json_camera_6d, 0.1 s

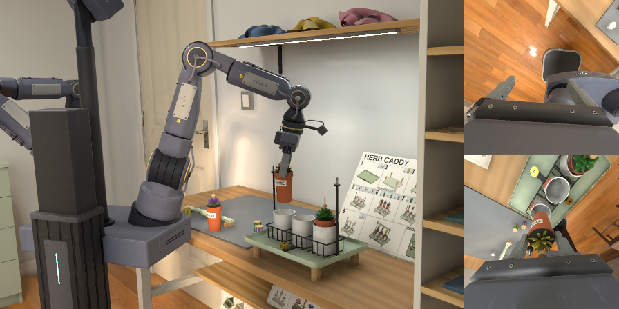R 155 49 1507, -17 96 21, -22 17 -96, 55. L -561 -15 1858, 4 99 17, 92 3 -39, 110. Base. Camera 564, -4 -99 -17
{"right": {"position": [0.155, 0.049, 1.507], "rotation": [0.961, 0.209, -0.180, -0.217, 0.170, -0.961], "gripper": 0.055}, "left": {"position": [-0.561, -0.015, 1.858], "rotation": [0.394, -0.168, 0.904, 0.918, 0.032, -0.395], "gripper": 0.110}, "base": [0.000, 0.000, 0.000]}

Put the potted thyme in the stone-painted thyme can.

{"right": {"position": [0.155, 0.067, 1.512], "rotation": [0.963, 0.203, -0.176, -0.212, 0.172, -0.962], "gripper": 0.049}, "left": {"position": [-0.561, -0.015, 1.858], "rotation": [0.394, -0.168, 0.904, 0.918, 0.033, -0.394], "gripper": 0.110}, "base": [0.000, 0.000, 0.000]}
